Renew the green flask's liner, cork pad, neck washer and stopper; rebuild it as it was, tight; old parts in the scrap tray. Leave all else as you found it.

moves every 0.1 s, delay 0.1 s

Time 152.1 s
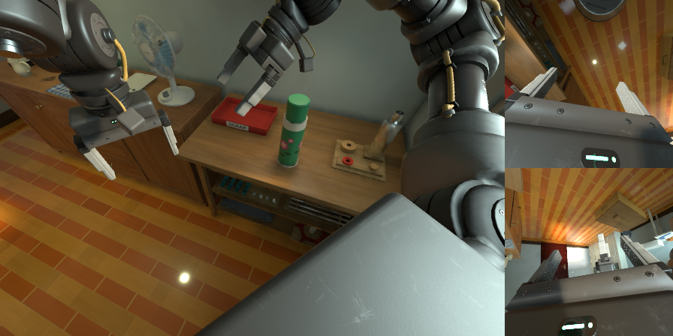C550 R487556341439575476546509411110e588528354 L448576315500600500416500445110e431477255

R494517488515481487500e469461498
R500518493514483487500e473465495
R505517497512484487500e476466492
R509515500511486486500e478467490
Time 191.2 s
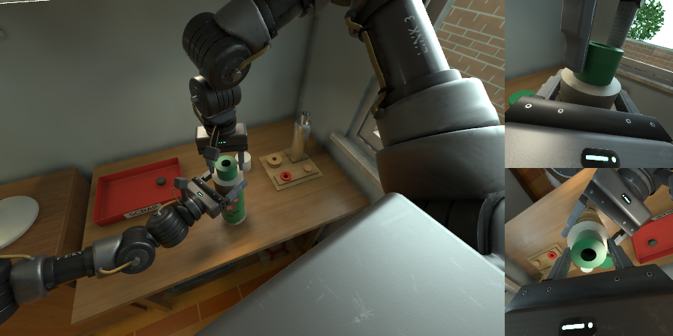C550 R484604335500600501401500489065e536503348 L488613340567498575575500433083e389596260

R500501501499555500500
R500501501499557500500e502504503
R500501502500557500500
R500500501501557500500
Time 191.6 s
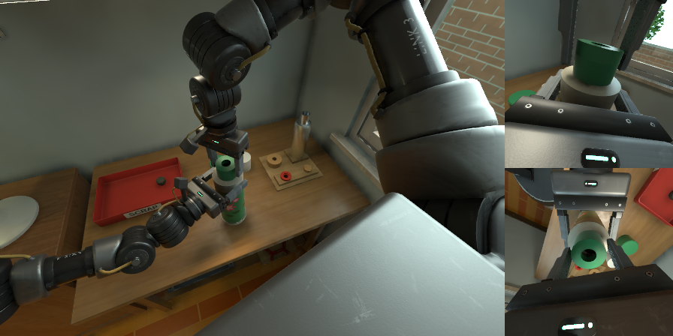C550 R484604335500600500422500562065e537504349 L488613340567498575575500433083e389596260

R500501501500558500500e501503502
R500501501500558500500
R500500501500558500500
R500500501500557500500
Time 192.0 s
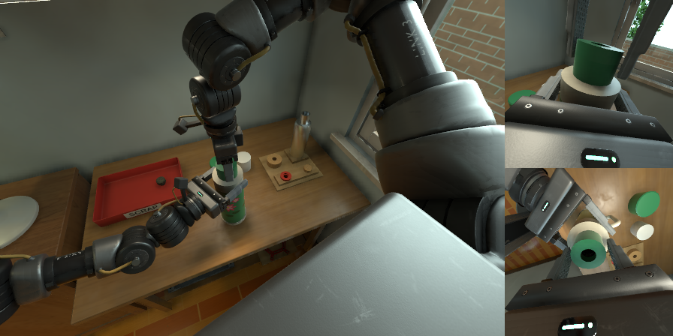C550 R484604335500600500494500600065e537506350 L488613340567498575575500433083e389596260

R500501501500557500500e501503502
R499501501500557500500
R499500501500558500500
R500501501500557500500e501503502
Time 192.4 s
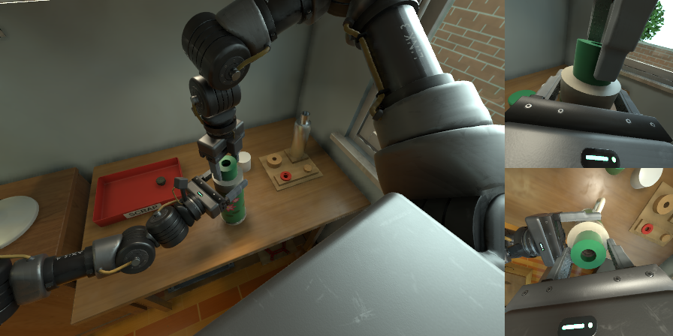C550 R484604335500600500569500572065e538508352 L488613340567498575575500433083e389596260

R500501501500557500500
R500500501500557500500
R500500501500557500500e501503502
R500501501500557500500
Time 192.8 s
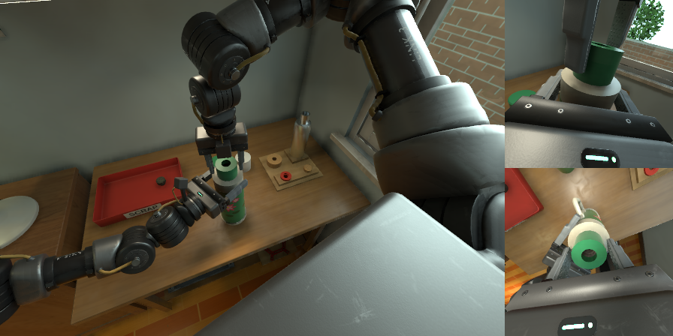C550 R484604335500600500600500498065e538509352 L488613340567498575575500433083e389596260

R500501501500558500500
R500501501500557500500e501503502
R499501501500558500500
R500501501500557500500
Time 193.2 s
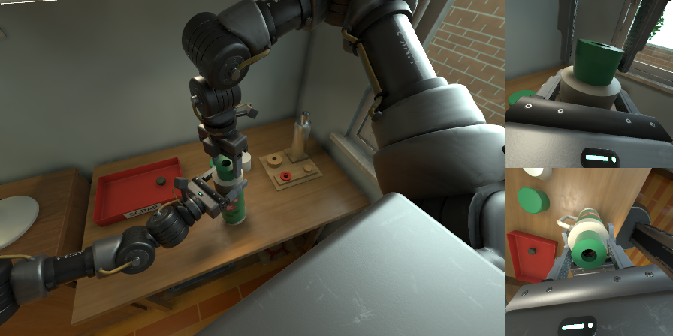C550 R484604335500600500566500425065e538511353 L488613340567498575575500433083e389596260

R500500501499557500500e502503502
R500500501499557500500
R499500501500558500500
R499501501500553500500e500503501
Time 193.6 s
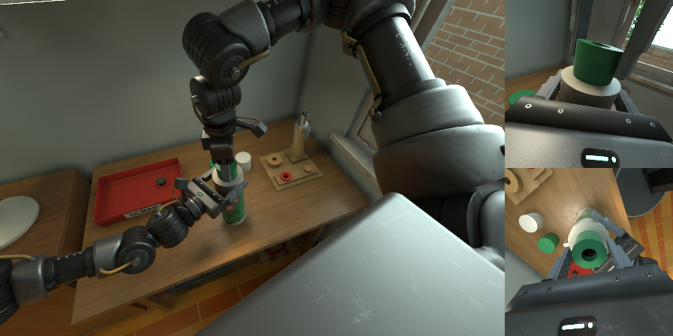C550 R484604335500600500489500401065e538513354 L488613340567498575575500433083e389596260

R500501501500534500500
R500501501500514500500
hold
R500500501500500500460
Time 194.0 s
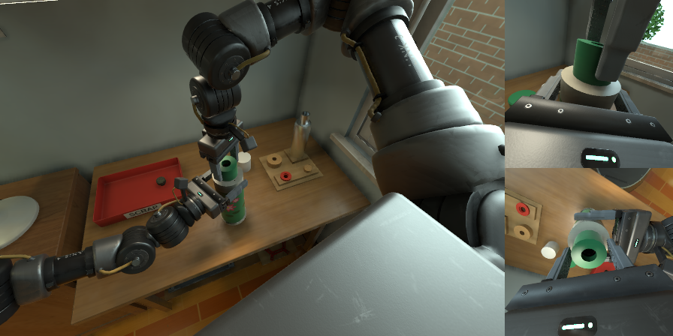C550 R484604335500600500450500414065e538513354 L488613340567498575575500433083e389596260

R500500501500499500460
R500500501500499500460
R500501501500500500490
R500501502500500500490
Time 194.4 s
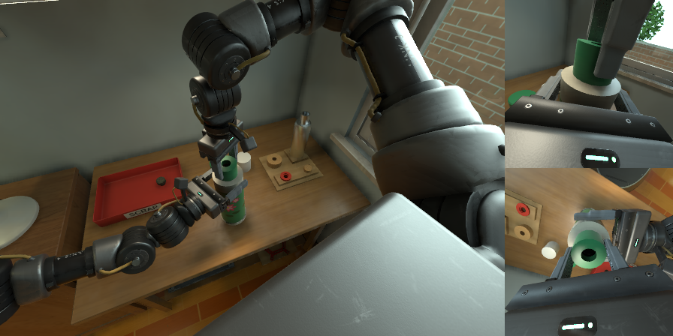C550 R484604335500600500450500413055e538513354 L488613340567498575575500433083e389596261

R500501502500500500490
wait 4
R500501501500477500500
R500500501500454500500
R500500501500444500500e499495497
R500500502500443500500
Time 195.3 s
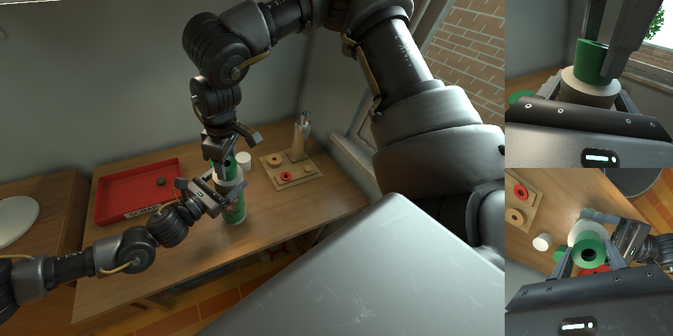C550 R484604335500600500490500401055e539512354 L488613340567498575575500433083e389596260

R500500501500442500500
R500500502500442500500e500495498
R500500502500442500500
R500500502500443500500
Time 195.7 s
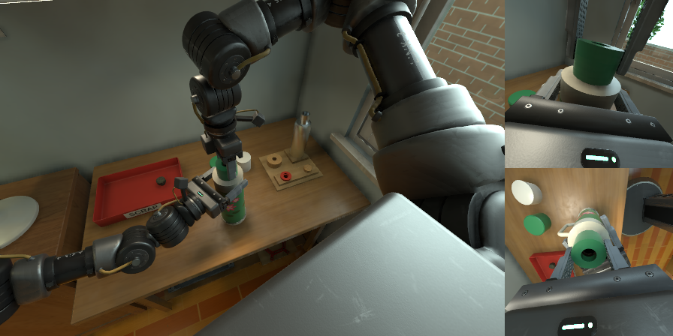C550 R484604335500600500567500426055e538511353 L488613340567498575575500433083e389596261

R500500502500443500500e498495497
R500500502500443500500
R500500502500443500500
R500500502500443500500e499495497
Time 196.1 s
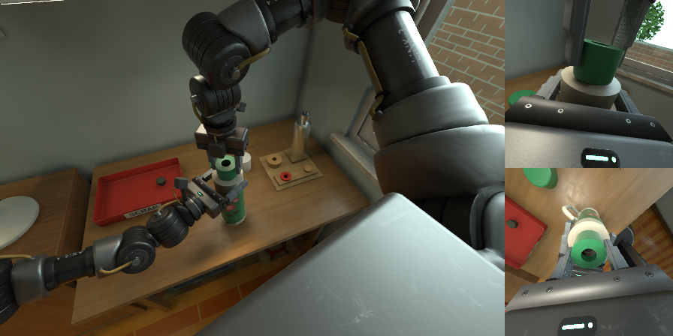C550 R484604335500600500600500499055e538509352 L488613340567498575575500433083e389596261

R500500502500443500500
R500500502501443500500
R499500502500443500500e499495497
R499500502500443500500
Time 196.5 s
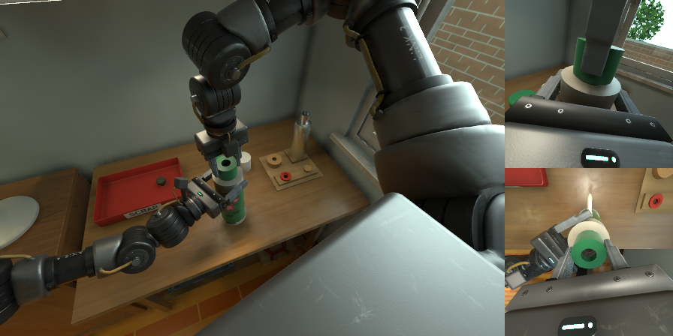C550 R484604335500600500568500573055e538507351 L488613340567498575575500433083e389596261

R499500502500443500500
R499500502500442500500e499495497
R499500502500442500500
R499500501500443501500
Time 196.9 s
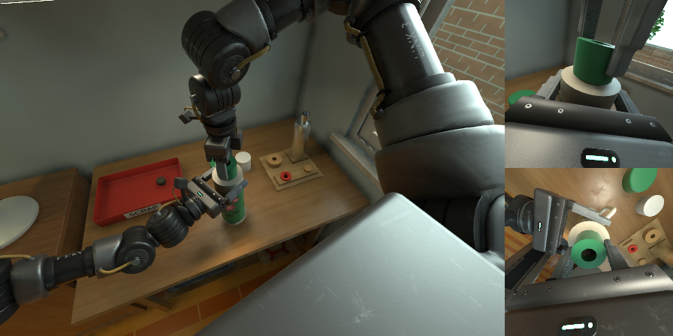C550 R484603335500600500492500600055e537505350 L488613340567498575575500433083e389596260

R499500501500443500500e499495497
R499500502500442500500
R499500501500442500500
R500500501500443501500e500495497
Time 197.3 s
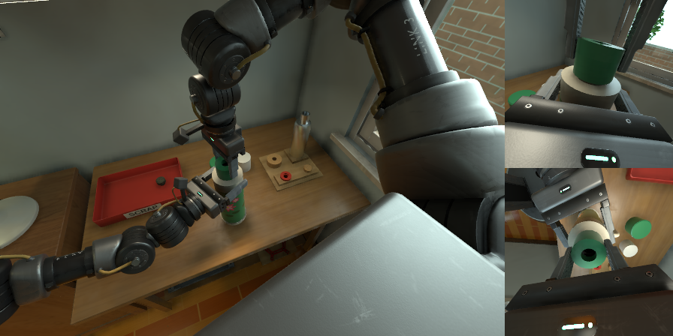C550 R484603335500600500421500562055e537504349 L488613340567498575575500433083e389596260

R500500501500443500500
R499500501500446500510
R499501501500465500500
R500501501500487500500
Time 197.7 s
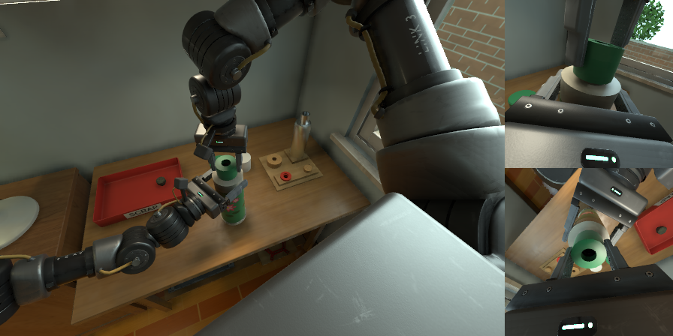C550 R484603335500600500401500489064e537503348 L488613340567498575575500433083e389596260

hold
R500500501500504500500
R500500501500522500500e501499500
R500501501500541500500
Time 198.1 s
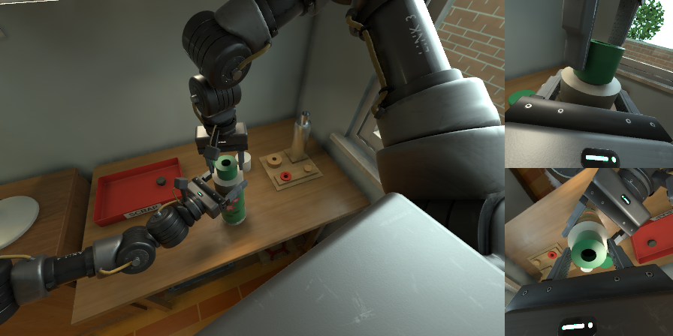C550 R484603335500600500401500489065e537503348 L488613340567498575575500433083e389596260

R500501501500552500500
R500501502500554500500e502503502
R500500502500554500500
R500500501500553500500
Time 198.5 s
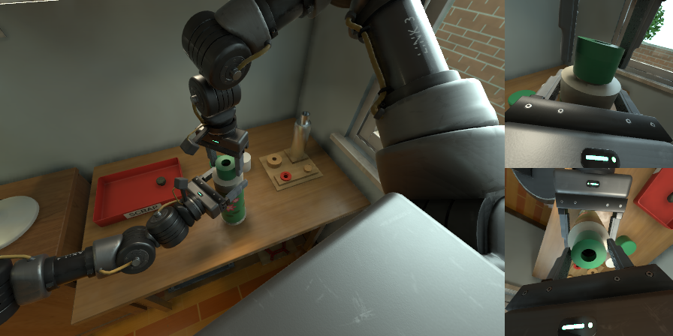C550 R484603336500600501419500559065e537504349 L488613340567498575575500433083e389596260

R499500501500554501500e502503503
R500501501500554501500
R500501501500553500500
R500501501499554500500e500503501
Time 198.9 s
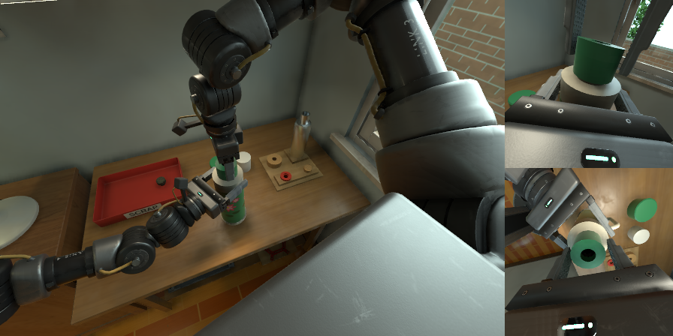C550 R484603335500600501484499599065e537506350 L488613340567498575575500433083e389596260

R500501501499554500500
R500500501500550500500
R500500501500532500500
R499501501500512500500
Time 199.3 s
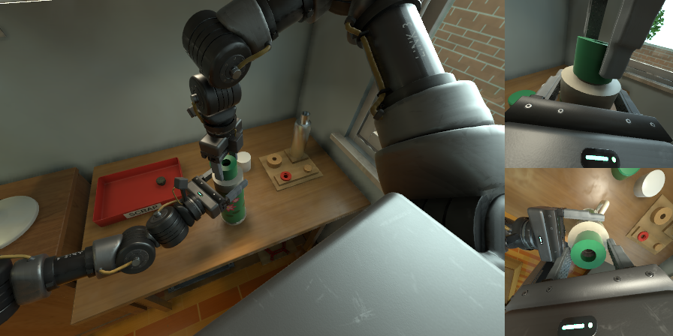C550 R484603336500600500553500584065e538507351 L488613340567498575575500433083e389596260

hold
R500501501500500500460
R500500501500499500460
R500500501500499500460
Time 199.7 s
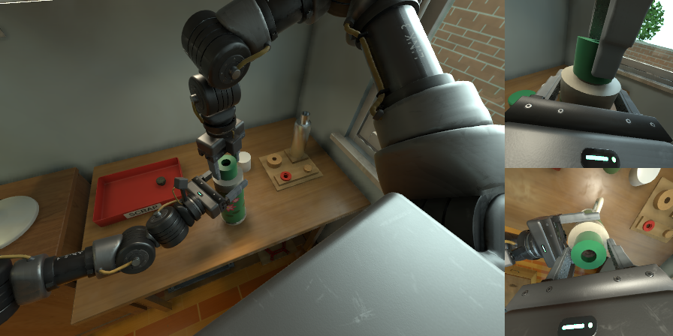C550 R484603335500600500558500582057e538507351 L488613340567498575575500433083e389596261

R500500501500500500490
R500500501500497500490
R500500501500478500490
R500500501500458500500e499495497
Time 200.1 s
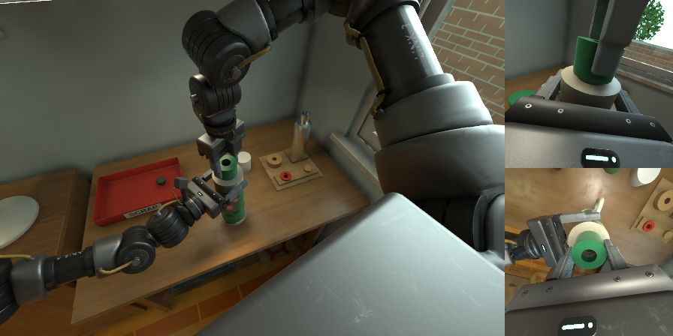C550 R484603335500600500553500585054e538507351 L488613340567498575575500433083e389596260

R500500501500449500500
R500500501500447500500
R500500502500446500500e499495497
R500500502500446500500
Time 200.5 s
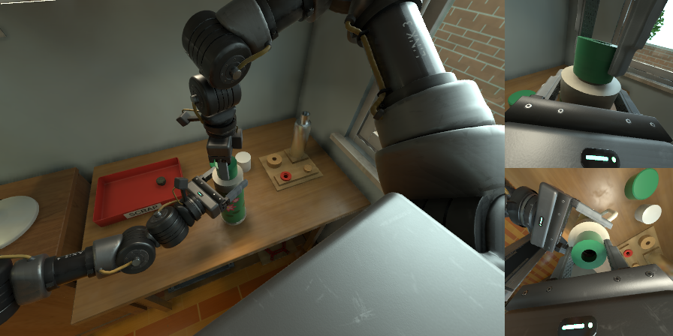C550 R484603335500600500482500598054e538505350 L488613340567498575575500433083e389596260

R500500502500447500500
R500500502500446500500
R500500502500447500500e499494496
R500500502501446500500
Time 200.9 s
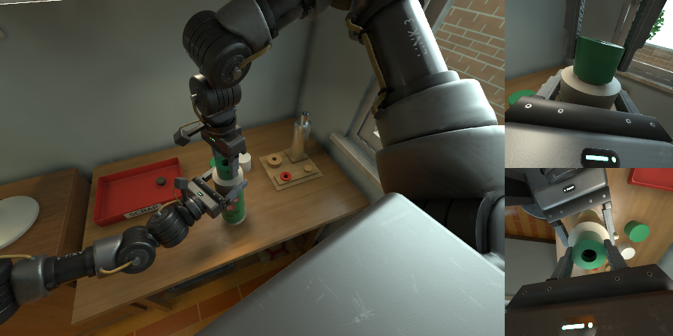C550 R484603335500600500418500558054e537504349 L488613340567498575575500433083e389596261

R500500502501446500500
R500500502500449500500
R500500502500468500500
R499500502500488500500
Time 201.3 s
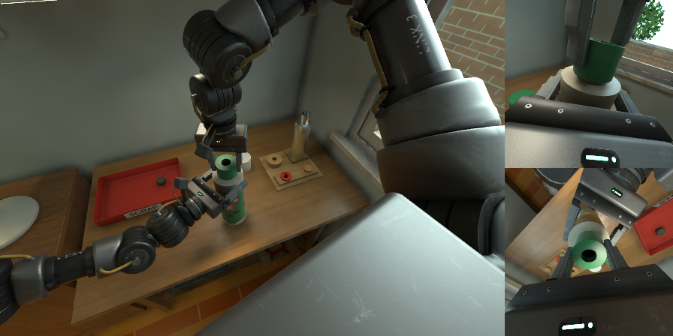C550 R484603335500600500401500489054e537503348 L488613340567498575575500433083e389596260

hold
hold
R500491502
R500482502
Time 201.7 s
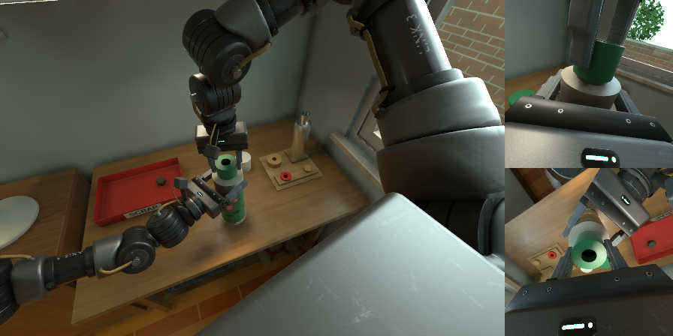C550 R484603335500600500401500484054e537502348 L488613340567498575575500433083e389596260

R501480502500504500500e507485491
R503484502500509500500
R509489507500518500500
R517493512500526500500
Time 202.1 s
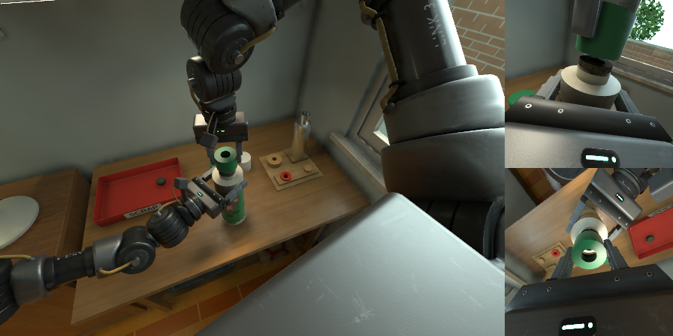C550 R485595336500600500400500493054e542497346 L488613340567498575575500433083e389596261

R525501519500530500500
R529510525500531500500
R528524528500529500500
R526535530500527500500e522535520
